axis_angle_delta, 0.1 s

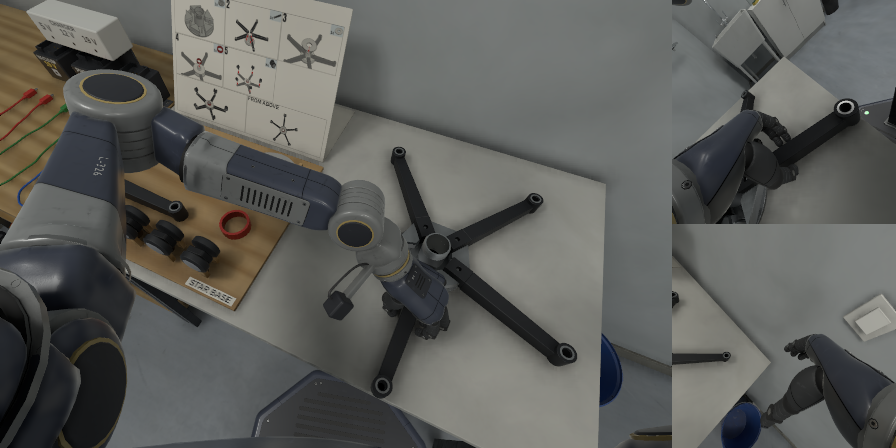R 463 -428 314, 0 0 -100, 100 0 0, 96, tips 15 -12 123, 21 106 124, 4 106 125, -13 107 122, -28 104 102. L 272 -82 26, 0 0 -100, 34 94 0, 37, tips 15 -21 124, 24 -72 125, 6 -73 125, -10 -40 63, -22 -40 57. Base. Head 9 58. Camera 101 9 572, 52 8 -85, 16 -99 0

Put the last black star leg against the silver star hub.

right position: 0.0 0.0 0.0
left position: 0.1 0.2 2.0; thumb: 0.0 0.0 0.0; index: 0.0 0.0 0.0; middle: 0.1 0.0 0.0; ring: 0.0 0.0 0.2; little: 0.0 0.0 0.1
base: 0.0 0.0 0.0
